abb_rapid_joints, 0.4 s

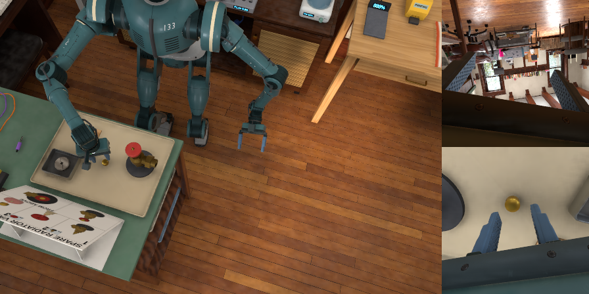R joints 76 26 -75 74 -105 95 24, 554 -147 858, 0 0 -100, 38 -93 0, 43. L joints 24 58 -121 75 -70 -76 147, 280 442 575, 94 1 -35, 11 94 33, 109. Torso joints 335. Base. Camera 980 361 2121, -40 -4 -91, -16 99 3
T_ROB_R: MoveAbsJ [75.9,25.9,-74.7,74.0,-105.0,94.9,23.5], vmax, fine, tool0;
T_ROB_R: g_MoveTo 43.4;
T_ROB_L: MoveAbsJ [24.1,58.4,-121.0,74.7,-70.4,-76.4,147.0], vmax, fine, tool0;
T_ROB_L: g_MoveTo 108.6;
Set_torso [335.3];
Set_base [0.0,0.0,0.0];

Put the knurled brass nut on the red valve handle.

T_ROB_R: MoveAbsJ [74.7,25.5,-75.3,73.6,-105.8,93.6,23.6], vmax, fine, tool0;
T_ROB_R: g_MoveTo 39.4;
